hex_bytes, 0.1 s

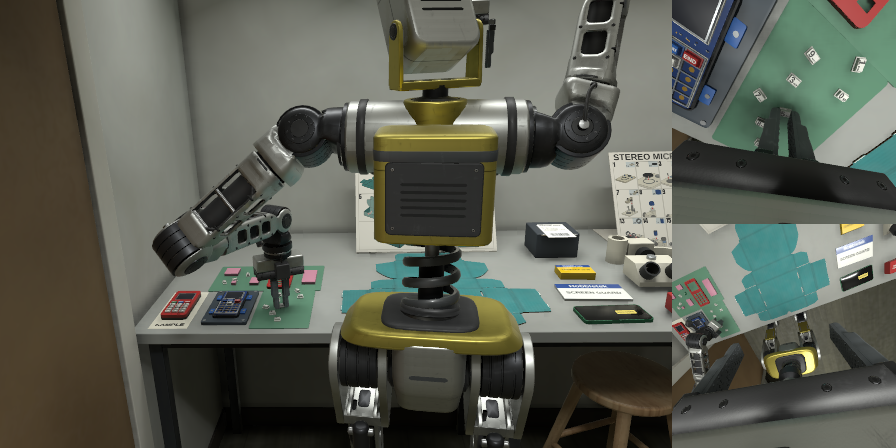R 257 34 1181, 0 100 0, 99 0 -17, 110. L -149 570 1160, 0 100 0, 94 0 35, 12. Base. Camera 589, -1 31 95, 100 3 0

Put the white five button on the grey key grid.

80080080080080080000080A7C878D7E67D383AEA2800800800
